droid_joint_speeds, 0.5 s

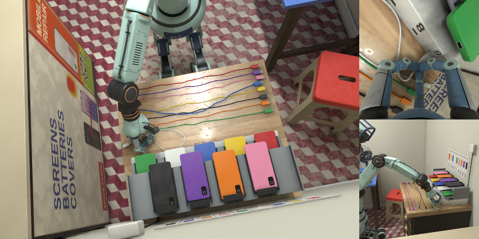R joints 25 21 83 32 36 23, 635 -214 16, 55 1 -84, 32 -93 20, 1, tips 0 -8 133, 7 4 130, -8 5 133. Torso joints 60. Base. Camera 867 -41 1054, -28 -2 -96, 17 98 -7

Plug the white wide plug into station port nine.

[-0.01, 0.04, -0.02, 0.14, -0.10, -0.11, 1.00, 0.000, 0.003, -0.003, -0.008, -0.005, -0.006, 0.010, -0.006, -0.007, 0.000, -0.001, 0.000, -0.001]
